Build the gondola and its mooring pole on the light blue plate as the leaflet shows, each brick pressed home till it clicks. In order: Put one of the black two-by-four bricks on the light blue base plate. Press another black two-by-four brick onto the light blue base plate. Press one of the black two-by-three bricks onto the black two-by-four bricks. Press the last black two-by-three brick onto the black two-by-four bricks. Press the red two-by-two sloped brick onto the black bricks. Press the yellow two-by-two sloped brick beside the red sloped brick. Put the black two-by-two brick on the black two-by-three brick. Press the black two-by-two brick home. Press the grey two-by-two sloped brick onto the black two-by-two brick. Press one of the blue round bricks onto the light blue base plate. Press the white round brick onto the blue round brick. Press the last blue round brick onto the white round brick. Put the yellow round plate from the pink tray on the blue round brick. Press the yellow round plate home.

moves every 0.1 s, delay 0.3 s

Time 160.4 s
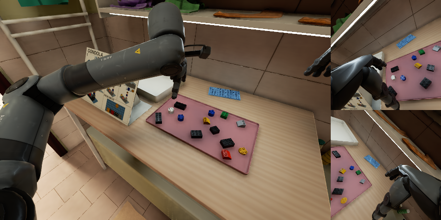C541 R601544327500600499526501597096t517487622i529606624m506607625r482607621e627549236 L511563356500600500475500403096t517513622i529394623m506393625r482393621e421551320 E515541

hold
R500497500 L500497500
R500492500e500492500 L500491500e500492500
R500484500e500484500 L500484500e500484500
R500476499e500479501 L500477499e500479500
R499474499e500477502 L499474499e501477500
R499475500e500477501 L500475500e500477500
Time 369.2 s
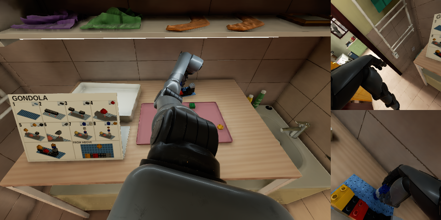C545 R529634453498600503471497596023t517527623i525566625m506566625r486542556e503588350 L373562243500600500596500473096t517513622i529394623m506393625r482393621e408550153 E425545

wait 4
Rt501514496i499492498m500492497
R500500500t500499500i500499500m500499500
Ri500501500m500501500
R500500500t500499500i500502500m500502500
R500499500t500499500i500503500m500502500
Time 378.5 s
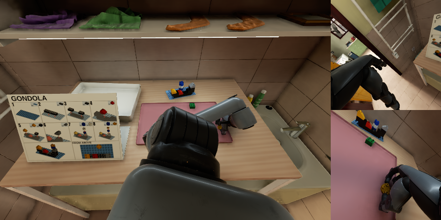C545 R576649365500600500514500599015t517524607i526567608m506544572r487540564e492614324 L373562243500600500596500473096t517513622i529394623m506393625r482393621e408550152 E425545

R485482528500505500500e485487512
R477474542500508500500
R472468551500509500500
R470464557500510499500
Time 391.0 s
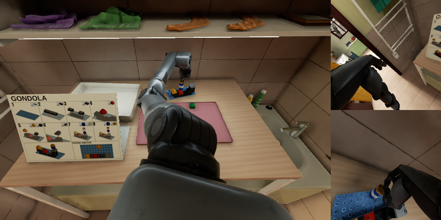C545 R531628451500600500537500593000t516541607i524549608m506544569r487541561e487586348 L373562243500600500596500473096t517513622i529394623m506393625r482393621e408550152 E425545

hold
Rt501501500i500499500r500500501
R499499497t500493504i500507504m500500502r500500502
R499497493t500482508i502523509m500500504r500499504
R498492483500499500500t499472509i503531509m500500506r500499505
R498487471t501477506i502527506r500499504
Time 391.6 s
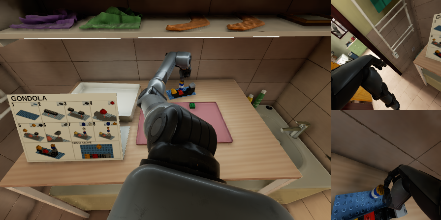C545 R531628451500600500537500593000t516540607i524551609m506544568r487541561e487586348 L373562243500600500596500473096t517513622i529394623m506393625r482393621e408550152 E425545

R499483457500498500500t501485503
R502480446500497500500t501492501r500500501
R507482441499497500500t500496500i500501499
R513487441499497500500e478504482
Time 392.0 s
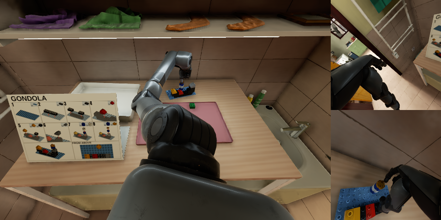C545 R530624442500600501536500593035t516513617i527583619m506544574r487540566e477589342 L373562243500600499596500473096t517513622i529394623m506393625r482393621e408550152 E425545

R521493444499497500500i500499500
R528497448498497500500
R535500452498497500500
R541501455499497500500
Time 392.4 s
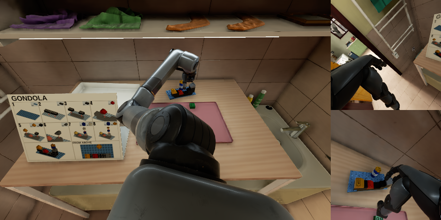C545 R534617417500600502532498595041t517507617i527585618m506544575r487540566e468592334 L373562243500600499596500473096t517513622i529394623m506393625r482393621e408550153 E425545

R546501460499497500500
R548501466499497500500
R544504475499497500500
R537507482
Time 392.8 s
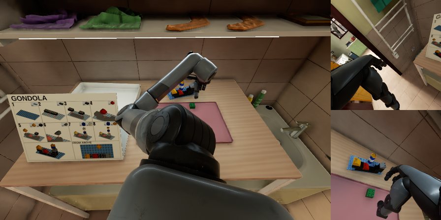C545 R549617397500600501527499596041t517507617i527585619m506544575r487540566e474595335 L373562243500600500596500473096t517513622i529394623m506393625r482393621e408550152 E425545

R524509489500499500500
R512510494
R504509497
R501507499
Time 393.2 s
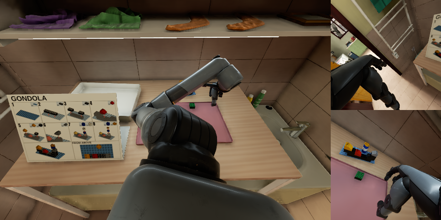C545 R566619387500600500524500597041t517507617i527585619m506544575r487540566e485598340 L373562243500600500596500473096t517513622i529394623m506393625r482393621e408550152 E425545

R500505500e498498501
hold
hold
R500500500
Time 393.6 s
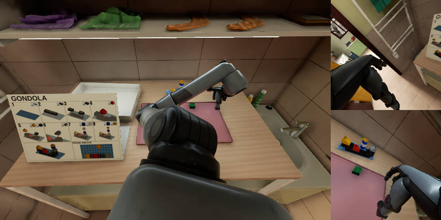C545 R568622386500600500524500597041t517507617i527585619m506544575r487540566e486598339 L373562243500600500596500473096t517513622i529394623m506393625r482393621e408550152 E425545

hold
hold
hold
hold
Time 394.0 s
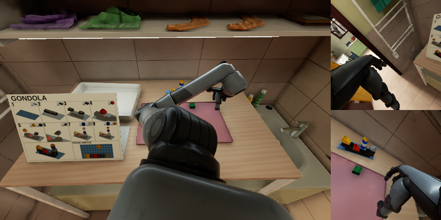C545 R568623386500600500524500597041t517507617i527585619m506544575r487540566e485598340 L373562243500600500596500473096t517513622i529394623m506393625r482393621e408550152 E425545

hold
hold
hold
hold
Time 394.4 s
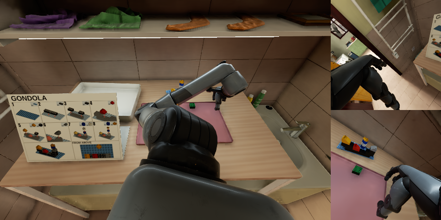C545 R568623386500600500524500597041t517507617i527585619m506544575r487540566e485598340 L373562243500600500596500473096t517513622i529394623m506393625r482393621e408550152 E425545

hold
hold
hold
hold
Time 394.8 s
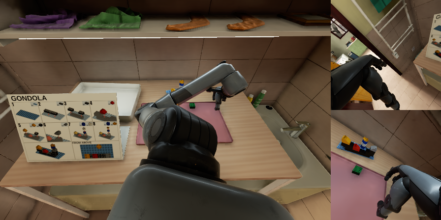C545 R568623386500600500524500597041t517507617i527585619m506544575r487540566e485598340 L373562243500600500596500473096t517513622i529394623m506393625r482393621e408550152 E425545

done
